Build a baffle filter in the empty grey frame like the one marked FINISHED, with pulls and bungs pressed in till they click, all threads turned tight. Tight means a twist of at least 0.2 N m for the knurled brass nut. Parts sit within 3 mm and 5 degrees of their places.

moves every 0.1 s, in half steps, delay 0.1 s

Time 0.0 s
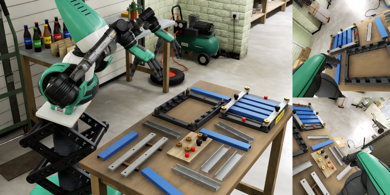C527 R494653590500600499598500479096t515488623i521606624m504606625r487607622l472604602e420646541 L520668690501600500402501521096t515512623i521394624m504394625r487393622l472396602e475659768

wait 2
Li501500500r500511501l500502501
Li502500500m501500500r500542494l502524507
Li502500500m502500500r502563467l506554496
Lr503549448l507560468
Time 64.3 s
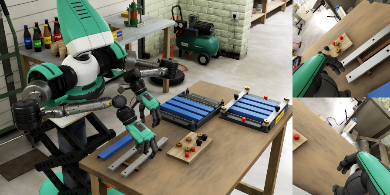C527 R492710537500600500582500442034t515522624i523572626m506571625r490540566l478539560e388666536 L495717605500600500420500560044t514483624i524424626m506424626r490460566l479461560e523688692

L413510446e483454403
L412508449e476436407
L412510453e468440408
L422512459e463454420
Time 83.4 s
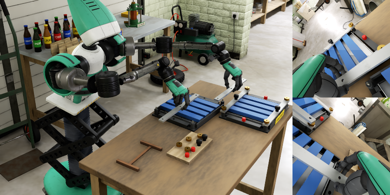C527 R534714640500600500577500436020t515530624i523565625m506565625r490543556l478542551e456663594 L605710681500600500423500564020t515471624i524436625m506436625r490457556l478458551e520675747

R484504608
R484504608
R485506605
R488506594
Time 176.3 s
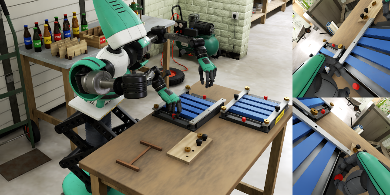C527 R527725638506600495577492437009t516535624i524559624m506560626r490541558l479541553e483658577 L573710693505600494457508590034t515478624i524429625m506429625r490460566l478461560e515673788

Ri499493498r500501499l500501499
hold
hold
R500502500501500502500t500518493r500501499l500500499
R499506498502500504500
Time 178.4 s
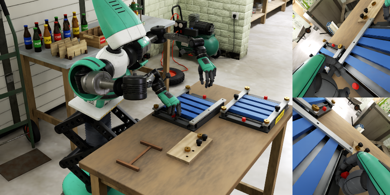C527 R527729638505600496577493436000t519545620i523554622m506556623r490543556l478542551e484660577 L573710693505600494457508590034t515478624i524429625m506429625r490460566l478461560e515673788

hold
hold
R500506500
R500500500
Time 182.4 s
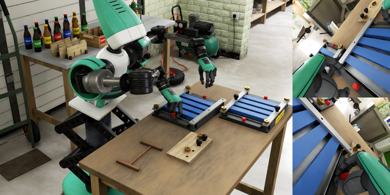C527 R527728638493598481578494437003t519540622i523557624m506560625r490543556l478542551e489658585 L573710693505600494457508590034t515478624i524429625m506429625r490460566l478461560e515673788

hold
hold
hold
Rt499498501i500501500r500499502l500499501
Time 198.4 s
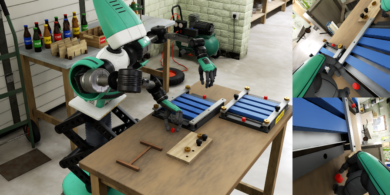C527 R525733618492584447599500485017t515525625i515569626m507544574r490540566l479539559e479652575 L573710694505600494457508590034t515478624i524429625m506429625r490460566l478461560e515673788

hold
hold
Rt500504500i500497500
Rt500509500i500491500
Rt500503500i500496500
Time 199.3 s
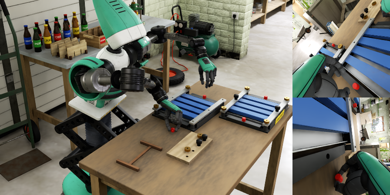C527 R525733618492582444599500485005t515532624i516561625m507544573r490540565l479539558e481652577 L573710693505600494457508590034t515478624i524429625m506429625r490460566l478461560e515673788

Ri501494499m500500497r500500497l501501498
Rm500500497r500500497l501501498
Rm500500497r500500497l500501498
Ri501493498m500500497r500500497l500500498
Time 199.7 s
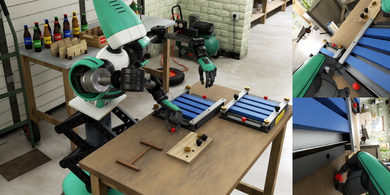C527 R525733618492582444599500485005t515532624i516561625m507544569r490540561l479540555e481652577 L573710693505600494457508590034t515478624i524429625m506429625r490460566l478461560e515673788

Rt501507499m500500497r500501498l500500498
Rt501508498m500500497r500501498l500501498
Ri501492498m500500497
Rt501509498m500501498r499501498l500501499
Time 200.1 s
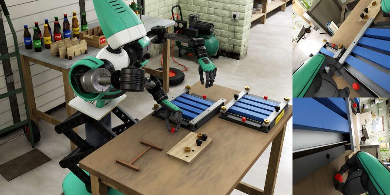C527 R525733618492582444599500485005t515533624i516561625m507544565r491541558l479541552e481652577 L573710693505600494457508590034t515478624i524429625m506429625r490460566l478461560e515673788

R500496500i501491497
R500490500r500501499
R500484500m500500499r500502499l500500499
R500480500t501510497
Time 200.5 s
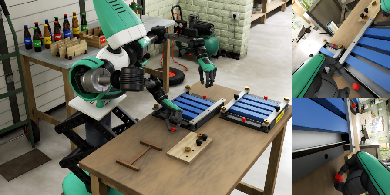C527 R525732618492582444599500485005t515533624i516561625m507545563r490542556l478542551e481652577 L573710693505600494457508590034t515478624i524429625m506429625r490460566l478461560e515673788

R500476500i502491497
R499472498502500499500i502490497
R502464490511500499500
R502458478519500497500e442482458
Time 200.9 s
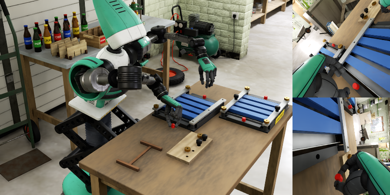C527 R525726617492583445599499485005t515533624i516561625m507545562r490543556l478542551e479649576 L573710693505600494457508590034t515478624i524429625m506429625r490460566l478461560e515673788

R504464464527500495500t501511497i501489497
R505476457533502494500
R506486452536502495500
R508492451536500495500i502488496
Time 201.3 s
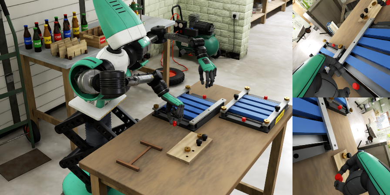C527 R526720610495593464599499484005t515533624i515561625m507545562r490543556l478542551e463649564 L573710693505600494457508590034t515478624i524429625m506429625r490460566l478461560e515673788

R507494449535500493500
R507496449537502492500t501512496
R507498449537502492500i502488496
R507500449535502493500t501513496i502487496e426532484
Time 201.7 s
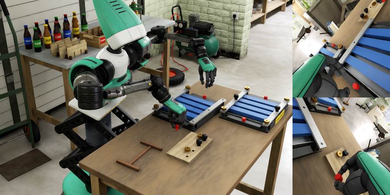C527 R528719600499600491599499483005t515533624i516561625m507545562r490543556l478542551e443657554 L573710693505600494457508590034t515478624i524429625m506429625r490460566l478461560e515673788

R507500449535502493500i502487495e435526491
R507498449535500493500
R507500449535500493500
R507500449535502493500
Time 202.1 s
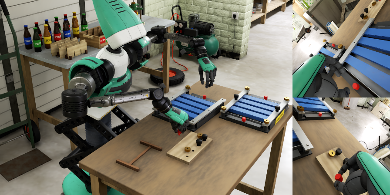C527 R530720589504598520598499482005t515533624i516560625m507545562r490543556l478542551e426665552 L573710693505600494457508590034t515478624i524429625m506429625r490460566l478461560e515673788

R507500449535502493500
R507500449535502493500
R507502449535502493500
R507502449535502493500
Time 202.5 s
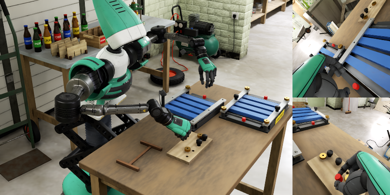C527 R532720579509589545598500481005t515533624i516560625m507545562r490543556l478542551e420670552 L573710693505600494457508590034t515478624i524429625m506429625r490460566l478461560e515673788

R508502451535502493500
R508504451535500493500
R506508452537500492500
R507510453535502493500
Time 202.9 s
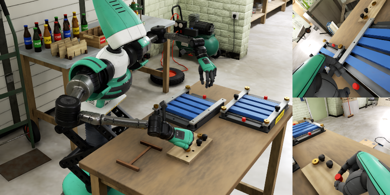C527 R534720570513576564598500480005t515533624i516560625m507545562r490543556l478542551e421672552 L573710693505600494457508590034t515478624i524429625m506429625r490460566l478461560e515673788

R506514461531502495500
R507518469527502495500
R504522482520500494500
R501520493512500496500
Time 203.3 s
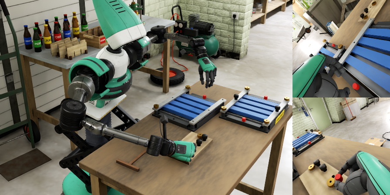C527 R535723563517559579598500479005t515533624i516560625m507545562r490543556l478542551e425677551 L573710693505600494457508590034t515478624i524429625m506429625r490460566l478461560e515673788

R499512498
R498504501
hold
hold
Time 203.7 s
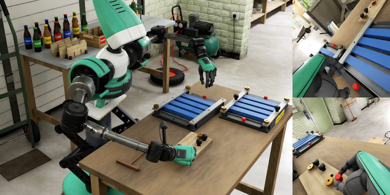C527 R535725562517556581598500479005t515533624i516560625m507545562r490543556l478542551e426678552 L573710693505600494457508590034t515478624i524429625m506429625r490460566l478461560e515673788

R500504500496500505500
R500510500492500506500
R501512502
R501510502498500501500e498510501
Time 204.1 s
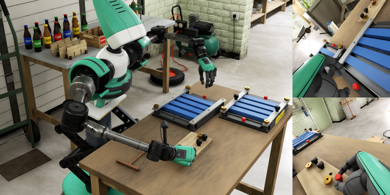C527 R535727562515560579598502479005t515533624i516560625m507545562r490543556l478542551e427678551 L573710693505600494457508590034t515478624i524429625m506429625r490460566l478461560e515673788

R500508500e500512500
R500508500e498510501
R500508500e501508502
R500508500e501508502
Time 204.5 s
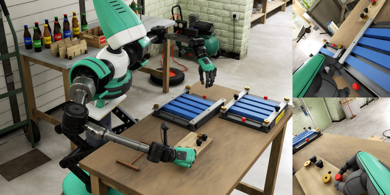C527 R535729562515560579598502479005t515533624i516560625m507545562r490543556l478542551e427680552 L573710693505600494457508590034t515478624i524429625m506429625r490460566l478461560e515673788

R500506500
R500508500
hold
hold
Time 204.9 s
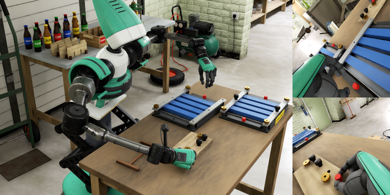C527 R535730562515560579598502479005t516533624i516560625m507545562r490543556l478542551e427681552 L573710693505600494457508590034t515478624i524429625m506429625r490460566l478461560e515673788

hold
Rt500507498i501493498
Rt500499500i500499500
Ri500501500
Rt500498500i500502500
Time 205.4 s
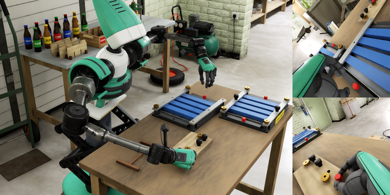C527 R535730562515560579598502479007t516532624i516561625m507545562r490543556l478542551e427681552 L573710693505600494457508590034t515478624i524429625m506429625r490460566l478461560e515673788

Rt500498500i500502500
Rt500497500i500503500
Rt499494500i499507500m500499504r500498504l500499503
Rt499494500i499508500m500498507
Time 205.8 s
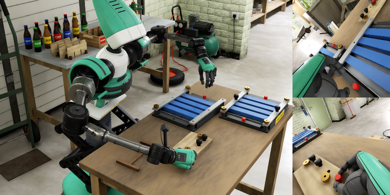C527 R535730562515560579598502479010t516529624i516563625m507545562r490543556l478542551e427681552 L573710693505600494457508590034t515478624i524429625m506429625r490460566l478461560e515673788

Rt499495500i499508501m499499509r500498507l501498506
Rt499496500i499506501l501499503
Rt499498500m500500504r500500504
Rt500503500i499500500m500500503r500500503l500499503
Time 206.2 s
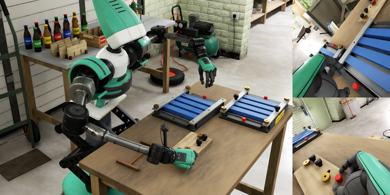C527 R535730562515560579598502479019t515523624i515570625m506543572r490541563l479540556e427681552 L573710693505600494457508590034t515478624i524429625m506429625r490460566l478461560e515673788

Rt500510499i500493499m500500501r500500501l500500502
Rt501515497i501488497m500500497r500500497l500501499
Rt501514497i502486497r500500497l501501497
Rt500507498i501493498m500500497r500500497
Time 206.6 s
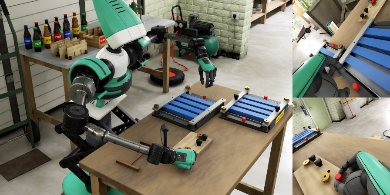C527 R535730562515560579598502479005t516533623i516562624m506543571r490541563l478540557e427681552 L573710693505600494457508590034t515478624i524429625m506429625r490460566l478461560e515673788

R500496500t500504499i500496499r500500499
R500490500t500499500i500501500m500500501r500500501l500500502
R500482500t499493501i499505501m500500502r500500504
R498472501t499492501i499507501m500500502r500500504
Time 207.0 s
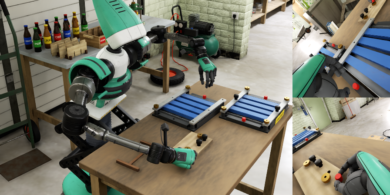C527 R535729562515560579598502479006t516532623i516563624m506543570r490540562l479540556e427681552 L573710693505600494457508590034t515478624i524429625m506429625r490460566l478461560e515673788

R498468501t499493501i499506501m500500502r500500502l500500502
R500468500i500503501m500500502r500500501
R501472502495502503500m500500502
R501476502485504506500l500499501
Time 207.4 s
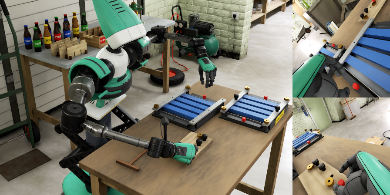C527 R535723562515560578598502479017t514525624i515570626m507543573r490540566l479540559e426680552 L573710693505600494457508590034t515478624i524429625m506429625r490460566l478461560e515673788

R500478504475506509500m500501501
R498482505469506510500
R500486504467508510500t501500500
R500488504465508511500
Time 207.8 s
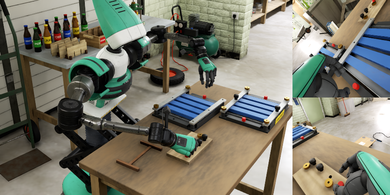C527 R535719563514575564596504474018t514524624i515570626m507544574r490540566l478539560e423676552 L573710693505600494457508590034t515478624i524429625m506429625r490460566l478461560e515673788

R501488506464508512500
R501490506464508512500
R501488506465510511500
R501490506465510511500
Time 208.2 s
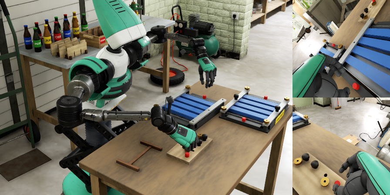C527 R535718563511590541594504466018t515524624i515570626m507544574r490540566l478539560e423672552 L573710693505600494457508590034t515478624i524429625m506429625r490460566l478461560e515673788

R501490506465508511500
R501490506464508512500e522476500
R501492506465508511500e525476500
R503492505470508511500e530486500
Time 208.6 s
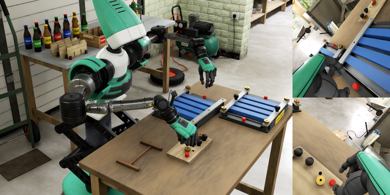C527 R535716563505599516591502459018t515524624i515570626m507544574r490540566l478539560e426669552 L573710693505600494457508590034t515478624i524429625m506429625r490460566l478461560e515673788

R502496504475506509500e525492500
R500496504485504506500
R499496503492502502500
hold
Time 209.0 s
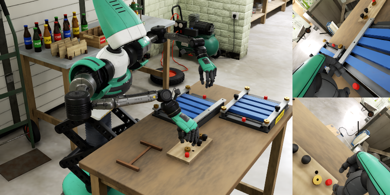C527 R536715563500600500589500455018t515524624i515570626m507544574r490540566l478539560e431666552 L573710693505600494457508590034t515478624i524429625m506429625r490460566l478461560e515673788

hold
hold
Rt500496501i500505501m499500504
Rt500485502i501517502m499501521
Rt500473501i503525501m497528544
